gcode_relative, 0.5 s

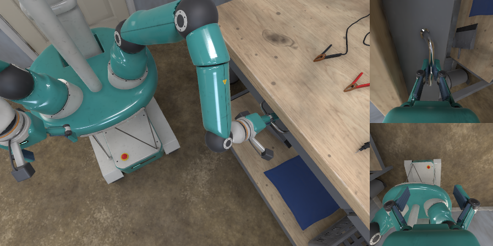R 345 -123 143, 0 0 -100, 0 -100 0, 96. L 522 475 47, 1 93 -38, -1 -38 -93, 10. Camera 631 105 626, -36 18 -92, 47 88 -1

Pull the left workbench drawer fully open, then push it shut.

T1 G91 G1 X-0.1 Y-0.1 Z-0.4
T2 G91 G1 X0.2 Y-5.1 Z0.2 A-0.1 B0.3 C0.3 S46.1
